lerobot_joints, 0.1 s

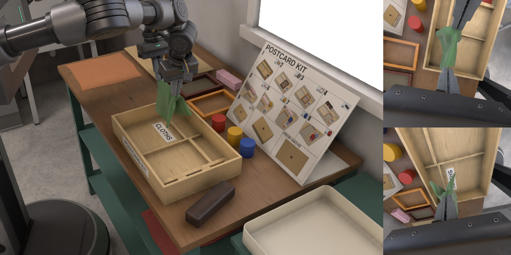R joints 109 6 -121 73 -55 37 48, 592 -53 189, -12 23 -97, -90 -43 0, 2. L joints 103 16 -102 98 -65 7 110, 544 46 189, 11 -23 -97, -90 -43 1, 2. Torso joints 735. Base. Camera 567 -1148 842, 6 81 -59, 100 -7 0
{"right_j1.pos": 108.6, "right_j2.pos": 6.1, "right_j3.pos": -121.0, "right_j4.pos": 73.1, "right_j5.pos": -55.1, "right_j6.pos": 36.8, "right_j7.pos": 48.0, "right_grip.pos": 2, "left_j1.pos": 103.1, "left_j2.pos": 15.6, "left_j3.pos": -102.2, "left_j4.pos": 97.8, "left_j5.pos": -65.4, "left_j6.pos": 6.9, "left_j7.pos": 109.8, "left_grip.pos": 2, "t1.pos": 734.5, "forward.pos": 0.0, "left.pos": 0.0, "turn_left.pos": 0.0}

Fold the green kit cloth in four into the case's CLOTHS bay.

{"right_j1.pos": 104.9, "right_j2.pos": 6.1, "right_j3.pos": -121.3, "right_j4.pos": 72.4, "right_j5.pos": -52.9, "right_j6.pos": 32.5, "right_j7.pos": 47.5, "right_grip.pos": 0, "left_j1.pos": 99.7, "left_j2.pos": 15.4, "left_j3.pos": -103.9, "left_j4.pos": 97.1, "left_j5.pos": -63.6, "left_j6.pos": 2.0, "left_j7.pos": 108.1, "left_grip.pos": 3, "t1.pos": 734.6, "forward.pos": 0.1, "left.pos": 0.0, "turn_left.pos": 0.0}
